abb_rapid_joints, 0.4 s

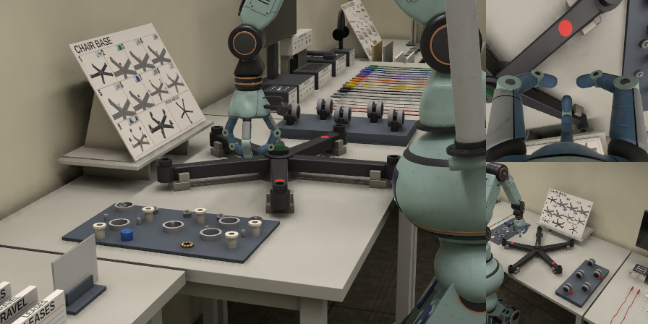R joints -9 25 123 -3 25 -31, 384 63 99, -1 0 -100, 74 68 -1, 34, tips 0 -25 133, 22 12 132, -21 12 133. Torso joints 285. Base. Camera -206 1663 582, 34 -90 -28, -94 -35 -2
MoveAbsJ [-9.0,25.2,122.6,-3.0,25.4,-31.0], vmax, fine, tool0;
g_MoveTo 33.5;
Set_thumb [0.0,-25.1,132.9];
Set_index [21.5,11.9,132.2];
Set_middle [-21.4,12.0,132.6];
Set_torso [285.2];
Set_base [0.0,0.0,0.0];

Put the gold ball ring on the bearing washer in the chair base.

MoveAbsJ [-21.8,30.8,116.3,-5.6,26.5,-10.3], vmax, fine, tool0;
g_MoveTo 33.1;
Set_index [21.3,12.1,132.1];
Set_middle [-21.5,12.0,132.7];
Set_base [-0.3,-0.2,0.0];
